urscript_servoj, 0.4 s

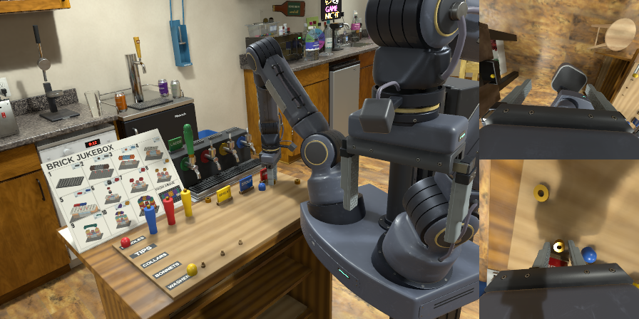R joints 55 23 -41 115 32 30 106, 68 -553 27, 0 0 -100, 68 73 0, 35. L joints -18 -5 -21 79 -22 104 17, 331 369 429, 0 0 -100, 42 -91 0, 110. Torso joints 515. Base. Camera 631 677 674, -31 -87 -38, -93 36 -8
servoj([0.9581, 0.4050, -0.7187, 2.0029, 0.5577, 0.5300, 1.8571]) # right
rq_move(173) # right
servoj([-0.3180, -0.0919, -0.3664, 1.3821, -0.3911, 1.8119, 0.2902]) # left
rq_move(0) # left
set_torso([0.515])
set_base([0.000, 0.000, 0.0000])

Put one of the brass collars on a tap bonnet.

rq_move(226) # right
set_base([0.000, 0.000, 0.0005])
